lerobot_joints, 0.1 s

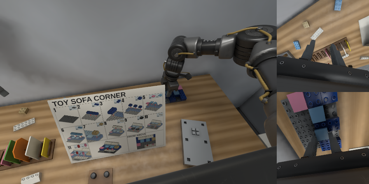R joints 86 32 -108 88 -70 -3 57, 546 -273 43, 0 0 -100, -100 2 0, 31. L joints 119 47 -126 87 -77 20 -94, 547 439 243, 0 0 -100, -66 -75 0, 42. Torso joints 715. Base. Head -12 52. Camera 122 -15 644, 60 -13 -79, -21 -98 0
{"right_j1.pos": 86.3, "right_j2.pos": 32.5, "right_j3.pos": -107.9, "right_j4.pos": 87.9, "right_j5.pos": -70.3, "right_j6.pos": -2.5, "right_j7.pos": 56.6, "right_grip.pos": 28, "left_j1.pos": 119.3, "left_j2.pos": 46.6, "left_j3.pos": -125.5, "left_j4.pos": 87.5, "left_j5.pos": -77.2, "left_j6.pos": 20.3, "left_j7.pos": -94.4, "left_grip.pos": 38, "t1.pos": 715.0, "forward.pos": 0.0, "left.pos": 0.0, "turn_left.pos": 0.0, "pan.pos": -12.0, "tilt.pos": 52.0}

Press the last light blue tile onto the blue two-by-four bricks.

{"right_j1.pos": 85.4, "right_j2.pos": 32.2, "right_j3.pos": -108.1, "right_j4.pos": 86.9, "right_j5.pos": -69.4, "right_j6.pos": -2.8, "right_j7.pos": 55.8, "right_grip.pos": 0, "left_j1.pos": 119.1, "left_j2.pos": 46.2, "left_j3.pos": -125.6, "left_j4.pos": 87.0, "left_j5.pos": -77.2, "left_j6.pos": 20.4, "left_j7.pos": -94.6, "left_grip.pos": 38, "t1.pos": 714.5, "forward.pos": -0.1, "left.pos": 0.0, "turn_left.pos": 0.0, "pan.pos": -11.9, "tilt.pos": 52.0}
